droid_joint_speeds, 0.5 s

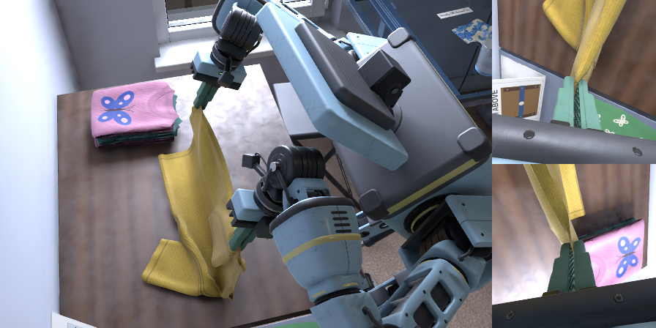R joints 148 55 -73 126 -88 100 -20, 486 -233 172, 47 1 -88, 88 1 47, 3. L joints 148 40 -74 122 91 -103 -8, 485 151 173, 46 1 -89, -89 -1 -46, 4. Torso joints 210. Base. Camera 591 646 985, -15 -63 -76, -97 23 0

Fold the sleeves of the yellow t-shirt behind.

[-0.06, 0.08, -0.10, 0.16, 0.21, -0.02, 0.12, 0.98, -0.10, 0.04, -0.05, 0.15, 0.21, 0.04, 0.16, 1.00, -0.004, 0.000, 0.000, 0.000]
